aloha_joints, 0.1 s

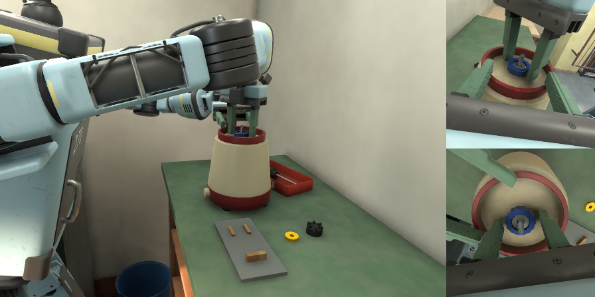R joints 118 4 -93 75 -76 91 -151, 479 37 195, 0 0 -100, 67 -74 0, 52. L joints 74 46 -60 94 -37 55 -73, 483 85 205, -7 -99 -15, -100 8 0, 75. Torso joints 489. Base. Camera 221 -726 399, 25 92 -30, 97 -25 3
[1.296, 0.797, -1.044, 1.649, -0.653, 0.965, -1.271, 0.68, 2.057, 0.062, -1.631, 1.306, -1.331, 1.593, -2.638, 0.47, 0.489, 0.000, 0.000, 0.000]

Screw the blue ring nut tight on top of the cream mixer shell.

[1.297, 0.796, -1.055, 1.646, -0.672, 0.968, -1.276, 0.69, 2.058, 0.063, -1.630, 1.305, -1.332, 1.594, -2.648, 0.47, 0.489, 0.000, 0.000, 0.000]
